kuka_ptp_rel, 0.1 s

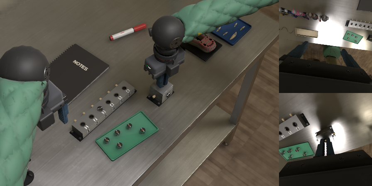R joints 106 39 -101 114 -80 84 -100, 686 -90 68, 0 0 -100, -13 -99 0, 8. L joints 127 61 -100 111 114 -104 51, 645 345 306, 0 0 -100, 0 -100 0, 110. Torso joints 481. Camera 152 577 1147, 41 -44 -80, -70 -72 4

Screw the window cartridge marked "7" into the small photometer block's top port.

R: PTP_REL {A1 0.27, A2 -0.12, A3 -0.48, A4 -0.08, A5 0.17, A6 -0.26, A7 11.57}
R: GRIP(8.8)
